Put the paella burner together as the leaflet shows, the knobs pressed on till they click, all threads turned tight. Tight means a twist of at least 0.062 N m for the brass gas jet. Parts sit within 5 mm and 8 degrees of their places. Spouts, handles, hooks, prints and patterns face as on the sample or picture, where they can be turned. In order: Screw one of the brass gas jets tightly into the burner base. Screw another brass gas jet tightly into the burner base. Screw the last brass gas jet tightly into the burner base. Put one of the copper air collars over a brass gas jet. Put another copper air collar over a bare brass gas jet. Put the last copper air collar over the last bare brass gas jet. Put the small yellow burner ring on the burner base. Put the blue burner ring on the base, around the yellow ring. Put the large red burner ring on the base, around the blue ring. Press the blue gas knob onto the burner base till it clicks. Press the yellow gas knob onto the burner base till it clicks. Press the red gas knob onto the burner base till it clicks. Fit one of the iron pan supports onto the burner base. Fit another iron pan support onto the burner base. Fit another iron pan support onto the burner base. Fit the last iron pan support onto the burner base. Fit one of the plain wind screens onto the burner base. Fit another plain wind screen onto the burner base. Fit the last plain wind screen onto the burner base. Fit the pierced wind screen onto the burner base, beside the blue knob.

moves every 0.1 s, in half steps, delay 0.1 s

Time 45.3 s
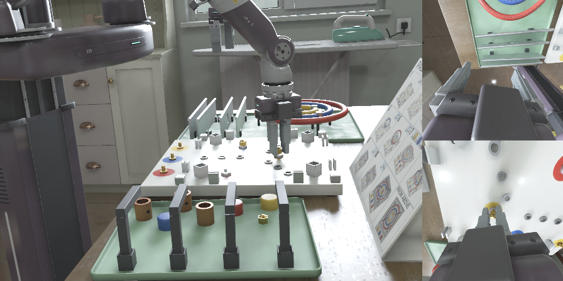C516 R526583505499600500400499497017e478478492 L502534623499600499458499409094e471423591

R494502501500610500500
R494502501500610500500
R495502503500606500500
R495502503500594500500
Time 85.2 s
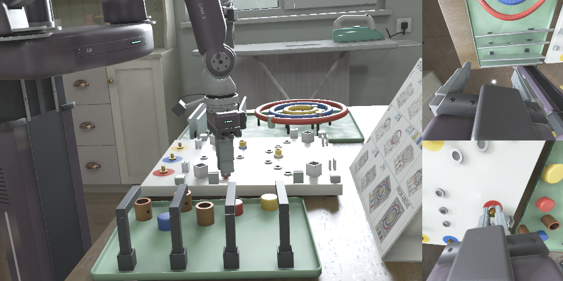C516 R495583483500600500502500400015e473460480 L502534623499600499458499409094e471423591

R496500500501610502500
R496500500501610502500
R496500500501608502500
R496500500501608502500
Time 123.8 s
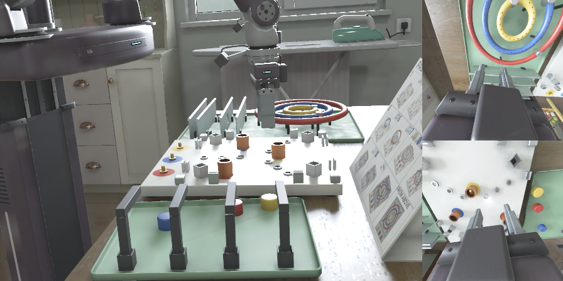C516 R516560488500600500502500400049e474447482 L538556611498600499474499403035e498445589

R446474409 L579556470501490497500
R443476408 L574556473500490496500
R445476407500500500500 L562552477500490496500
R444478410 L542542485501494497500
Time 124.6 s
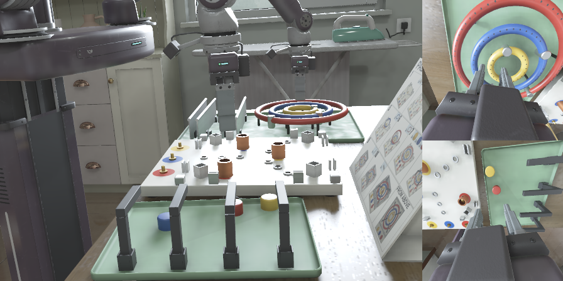C516 R494550449500600501502501400049e462431456 L558573604499600500482499402035e511467586

R446478409
R448480412
R451486422
R463492442
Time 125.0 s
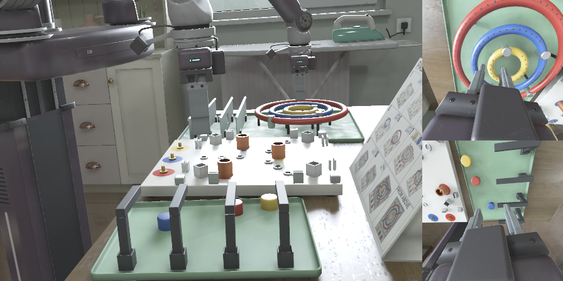C516 R483546431500600501502501400049e454427445 L558573604499600500482499402035e511467586

R474498459 L498498501500498500500
R486500478
hold
hold
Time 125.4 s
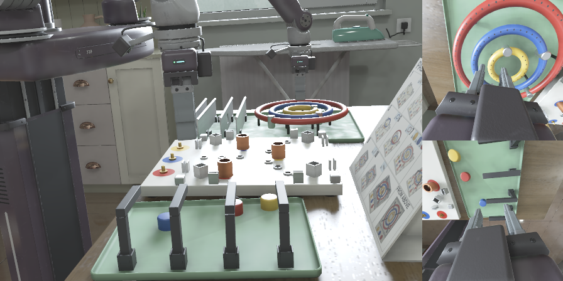C516 R480546426500600501502501400049e452427442 L558573604499600499483499401035e511468586

L497496499
L497498499
L497508499
L498522501500502500500
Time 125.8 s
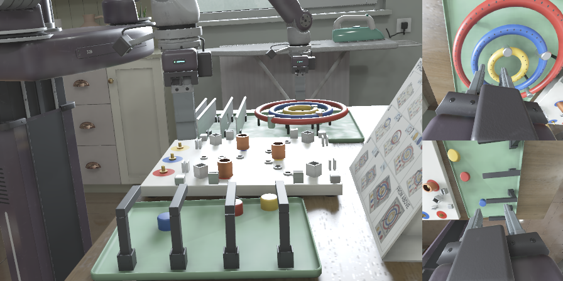C516 R480546426500600501502501400049e452427442 L558574604499600499483499401035e511468586

L498532501
L498536501
L497532499501500497500
L497526499
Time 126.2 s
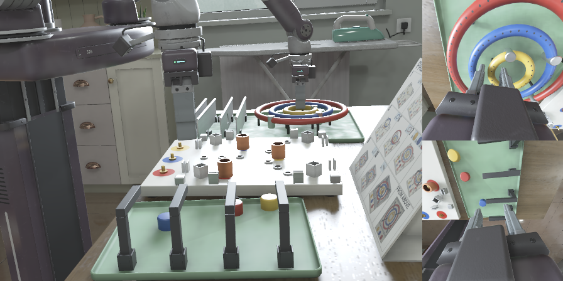C516 R480546426500600501502501400049e452427442 L558582604499600499482499402035e512475587

hold
L497502499
hold
hold
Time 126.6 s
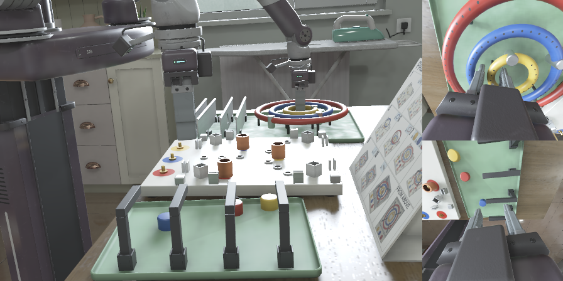C516 R480546426500600501502501400049e452427442 L558584604500600500482500402035e512477587

L497496499500500500465
hold
hold
hold
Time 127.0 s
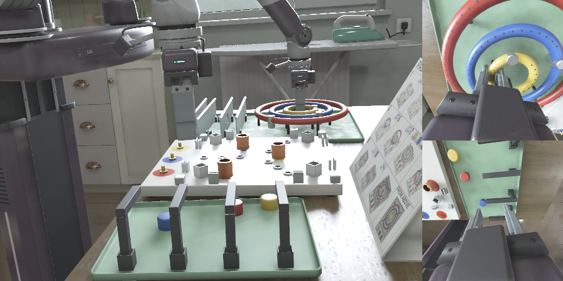C516 R480546426500600501502501400049e452427442 L558584604500600500482500402021e512477587

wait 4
L497494499
hold
hold
hold
L497478499
L496458497
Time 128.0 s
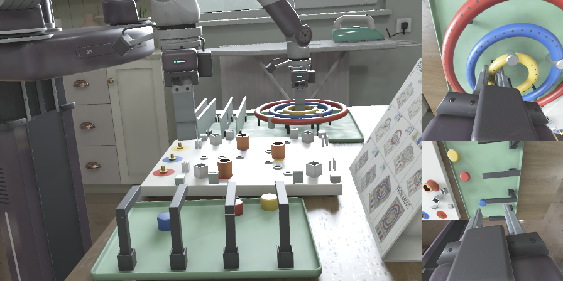C516 R480546426500600501502501400049e452427442 L557583604499600500482500402021e512475586

L495434494
L494416488
L485410467498504501500
L472418442498506501500
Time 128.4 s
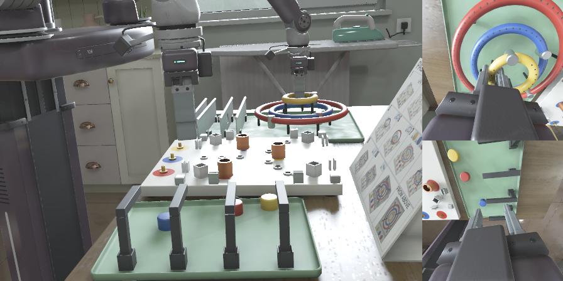C516 R480546426500600501502501400049e452427442 L557569602500600500482500402021e509460584

L464442422498508501500
L459464408498510501500
L456482401498512501500
L455490400498510501500
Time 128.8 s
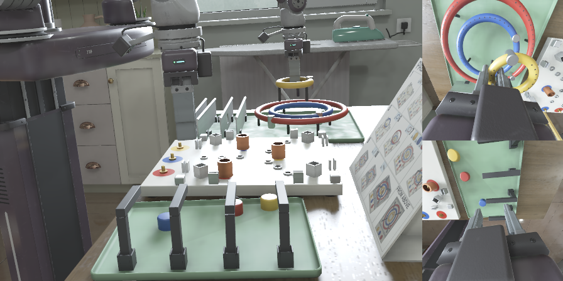C516 R480546426500600501502501400049e452427442 L549558585501600500475500403021e505446573

L455494400498510501500
L454496398498512501500
L455496400498512501500
L455494400498510501500
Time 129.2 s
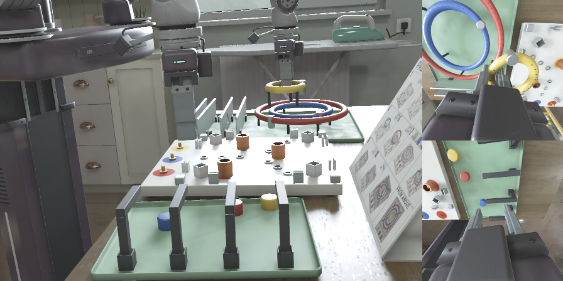C516 R480546426500600501502501400049e452427442 L540558564500600500467501405021e501441560

L455494400498510501500
L454496398496512502500
L454496398496512502500
L456498401498512501500
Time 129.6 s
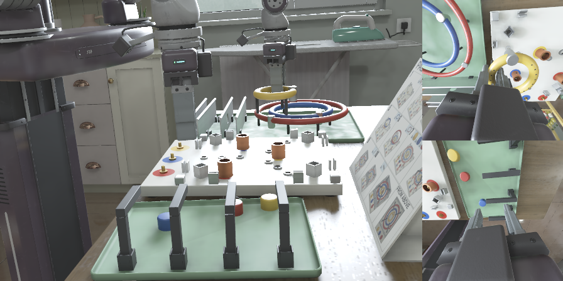C516 R480546426500600501502501400049e452427442 L531557542500600500460500408021e497438546

L454510402498510501500
L458524407498510501500
L465546424498508501500
L475560448496506502500
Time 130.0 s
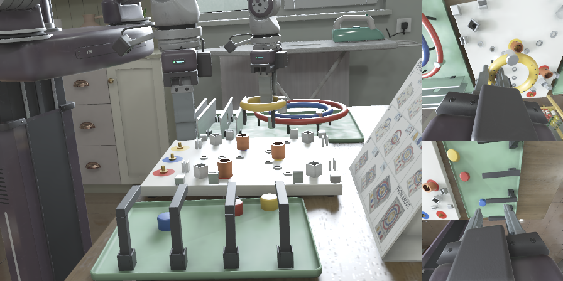C516 R480546425500600501502501400049e452427442 L522561522500600501453501412021e495442533

L485556472
L494540488497502499500
L496520497
hold
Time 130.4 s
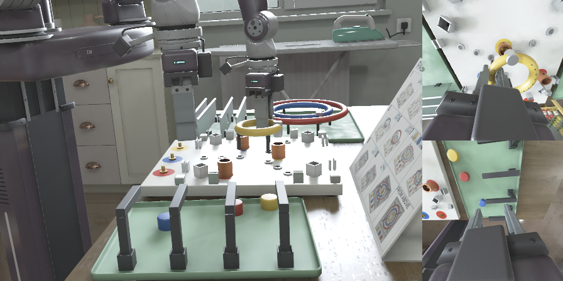C516 R480546425500600501502501400049e452427442 L520572516500600500451500413021e497450529

hold
hold
hold
hold
L498498501
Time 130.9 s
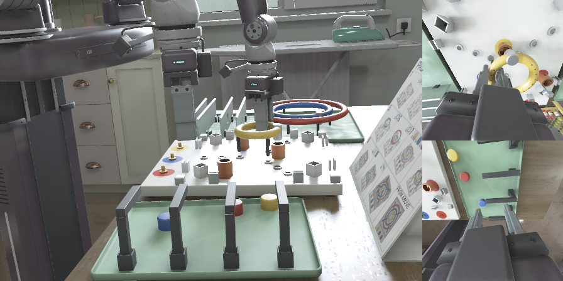C516 R480546425500600501502501400049e452427442 L520572516500600500451500413021e497450529

L498500501
hold
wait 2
L500498504
L500502509501500502500
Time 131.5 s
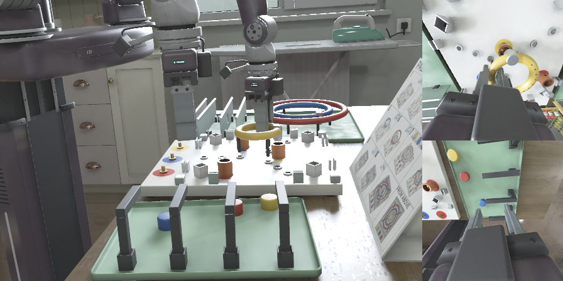C516 R480546425500600501502501400049e452427442 L520573517500600500451500413021e497450529

L499508507
L500512504
L499512503
L498510501
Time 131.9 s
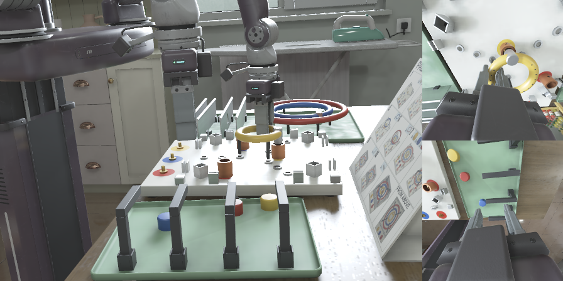C516 R480546425500600501502501400049e452427442 L520575518499600500451500413021e499453529

L500504500
hold
hold
hold
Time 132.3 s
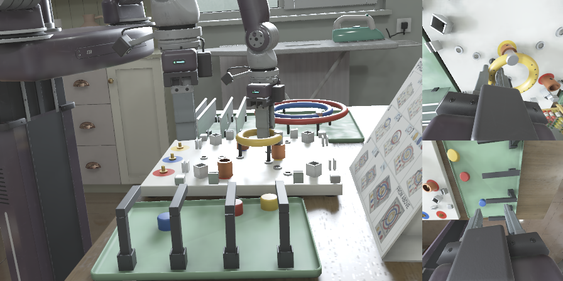C516 R480546425500600501502501400049e452427442 L520577518499600500451500413021e499454529

L498498501500500500516
hold
hold
hold
L496490502
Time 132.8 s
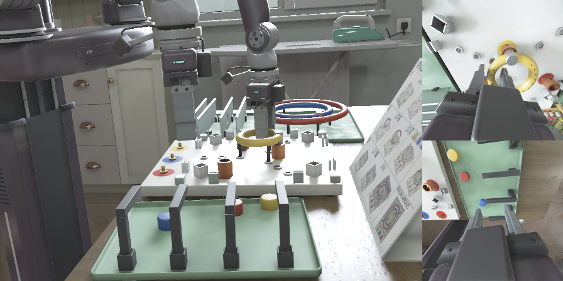C516 R480546425500600501502501400049e452427442 L520577518499600500451500413037e499454529

L496474502
L505450509500496500500
L516430521500490500500
R498498501 L531432542500482500500
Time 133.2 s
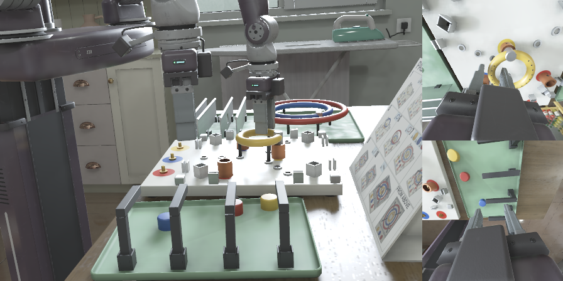C516 R480546425500600501502501400049e452427442 L521569519499600500453500412037e496445532

L548452563500472500500
L559476575500464500500
L562498580500462500500
L563512582501462502500
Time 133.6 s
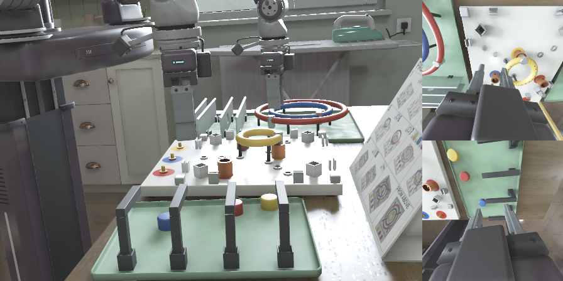C516 R480546425500600501502501400049e452427442 L532561532499600500474499403037e500443544

L562514580502462499500
L560516581502462499500
L560516581502462499500
L562516580502462499500
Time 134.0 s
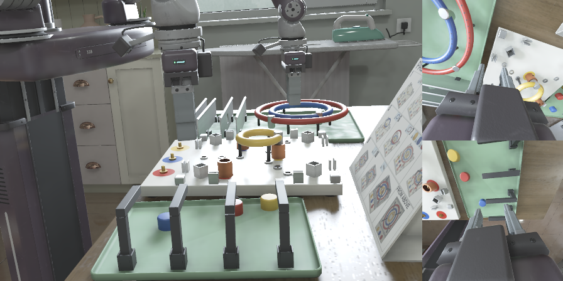C516 R480546425500600501502501400049e452427442 L546564550498600499502499400037e508450555

L562516580502460499500
L558520578501462497500
L557522574501466497500
L547524561502472499500
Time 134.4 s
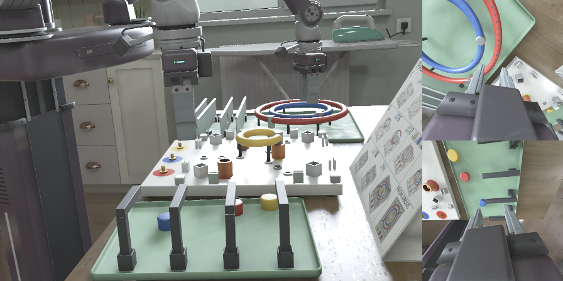C516 R480546426500600501502501400049e452427442 L559569566499600499530500405037e513461565

L531526542502480499500
L516520523501488497500
hold
hold
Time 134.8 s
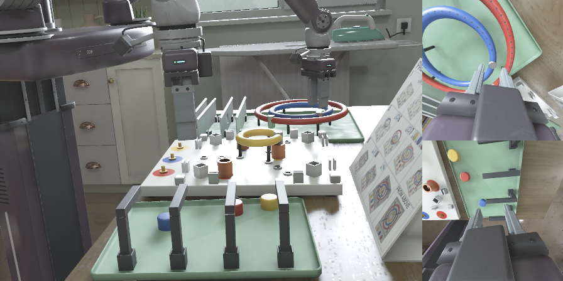C516 R481546426500600501502501400049e452427442 L565573574499600499542500409037e515468568

hold
hold
L498510501
L499524503502500499500
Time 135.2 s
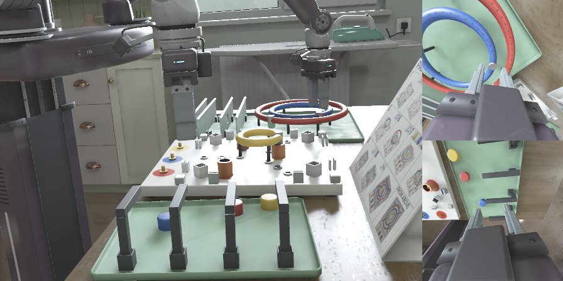C516 R480546426500600501502501400049e452427442 L565574574499600499542500409037e515468568

L499532503
L500534500
L497534499
L497526499
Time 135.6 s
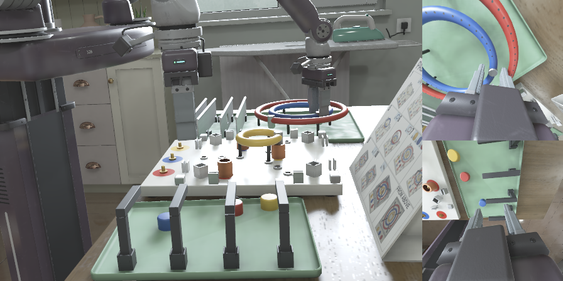C516 R480546426500600501502501400049e452427442 L565581575499600500542501409037e516475568

L497514499
hold
hold
L498496501500500500463
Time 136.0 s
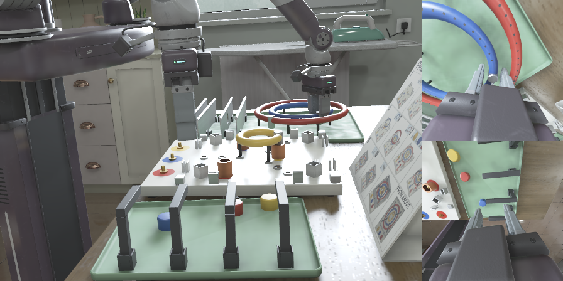C516 R480546426500600501502501400049e452427442 L565584574499600500542500409037e517477568

hold
L497498499
L497498499
hold
hold
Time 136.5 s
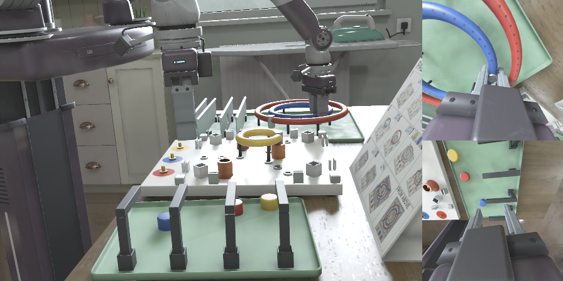C516 R480546426500600501502501400049e452427442 L565584575499600500542501409022e517477568

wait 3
L497498499
hold
hold
L497480499
L497460499
L496430497
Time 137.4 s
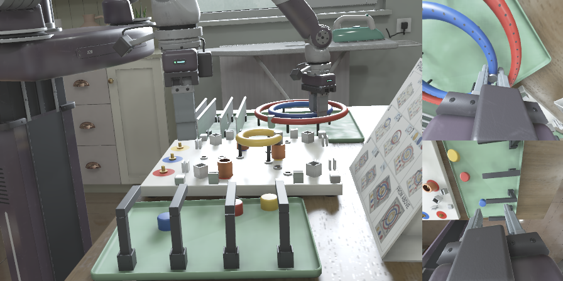C516 R481546426500600501502501400049e452427442 L565581574500600499542500409022e516473569

L489410492503506501500
L476406476502520499500
L459416460500534500500
L446438449501544502500
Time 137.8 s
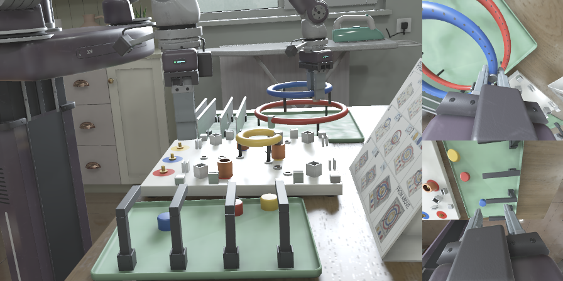C516 R480546426500600501502501400049e452427442 L561563570501600499529499404022e511455566

L440458445504548503500
L437476447504550503500
L437486452501552502500
L435492457501550502500
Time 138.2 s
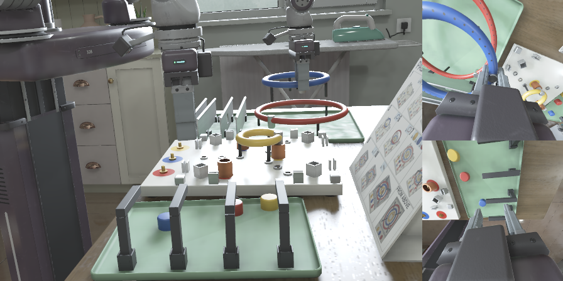C516 R480546426500600501502501400049e452427442 L548557558501600500491500400022e505444559

L437494461503550501500
L439494464503550501500
L440494466501550502500
L441494470501550502500
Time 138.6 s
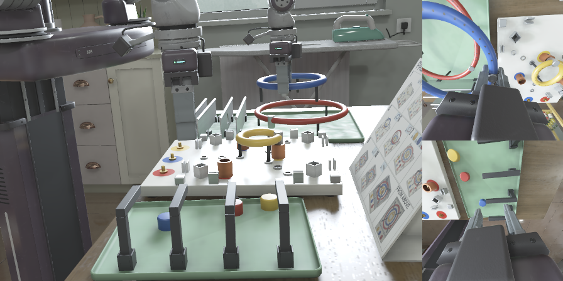C516 R480546426500600501502501400049e452427442 L535557550500600499454500411022e499439554

L444496475503550501500
L446496478502550499500
L449494479502550499500
L451494483502548499500
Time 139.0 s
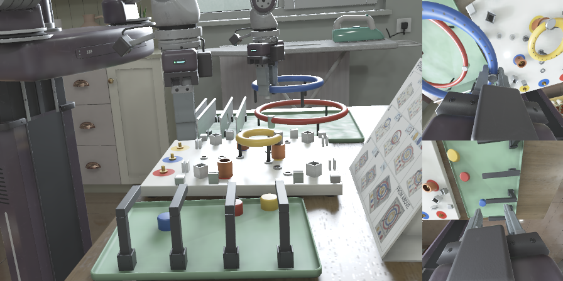C516 R480546426500600501502501400049e452427442 L523557545500600500423500436022e494435550

L454496485502548499500
L457496486502548499500
L462494488500548500500
L466494491500550500500
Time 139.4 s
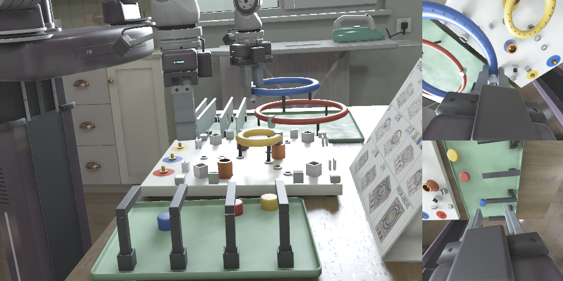C516 R480546425500600501502501400049e452427442 L514556542500600500405500470022e491433547

L469496492502550499500
L473496491501548497500
L476496492501548497500
L478494493502548499500
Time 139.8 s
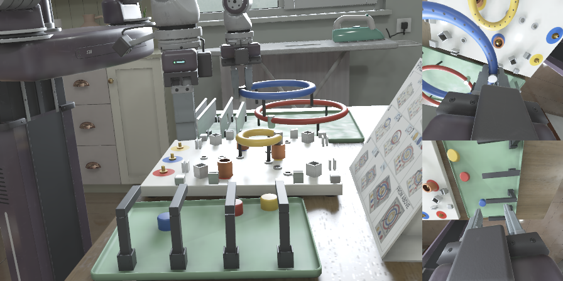C516 R480546425500600501502501400049e452427442 L508556540500600500400500508022e488432545

L482494491499548498500
L486496489499548498500
L490496489499548498500
L495496487499548498500
